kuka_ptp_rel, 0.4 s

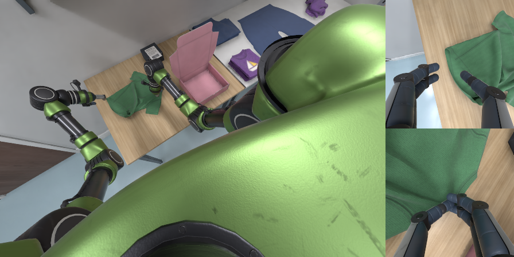R joints -9 21 86 20 -109 56, 626 -131 818, 39 -16 -91, 63 -67 39, 0, tips 0 0 143, 12 3 145, -12 2 145. L joints 8 29 86 49 -106 72, 688 199 921, 41 -14 -90, -31 -95 0, 40, tips 0 29 146, 12 -28 147, -12 -28 146. Torso joints 583. Base. Camera 78 -29 1560, 26 -18 -95, -56 -83 0

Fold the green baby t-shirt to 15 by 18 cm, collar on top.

L: PTP_REL {A1 -1.80, A2 -3.98, A3 7.12, A4 -2.76, A5 5.56, A6 16.68}
L: GRIP(39.9)
